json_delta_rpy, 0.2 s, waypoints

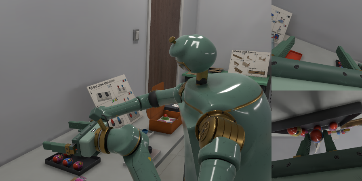R 607 -240 51, 41 74 -53, -88 48 -1, 32. L 554 247 322, 94 -35 -7, -34 -93 13, 110. Base. Camera 336 1022 650, 2 -97 -24, -100 -3 2

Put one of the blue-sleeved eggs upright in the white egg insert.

{"right": {"position": {"x": -25.4, "y": -24.3, "z": 46.3}, "rotation": {"roll": -1.3, "pitch": -2.9, "yaw": 1.0}, "grip": 0.27}, "left": {"position": {"x": -0.2, "y": 0.0, "z": 0.0}}, "base": {"forward": 0.0, "left": 0.1, "turn_left": 0.0}}
